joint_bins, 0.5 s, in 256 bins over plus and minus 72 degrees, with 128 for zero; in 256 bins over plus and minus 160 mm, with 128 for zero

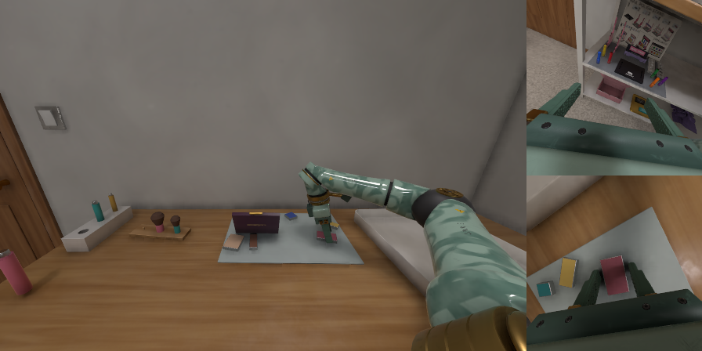R joints 135 86 -113 93 -149 140 104, 421 -578 827, -29 -15 -95, -47 89 0, 49. L joints -43 49 30 124 123 -31 117, 393 357 683, 71 -52 -48, -56 -83 7, 110. Torso joints 131. Base. Head -46 19. Camera 234 -67 1203, 66 -68 -32, -72 -69 0

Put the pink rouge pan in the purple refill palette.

128 128 128 128 128 128 128 78 128 128 128 128 128 128 128 255 128 128 128 128 128 128
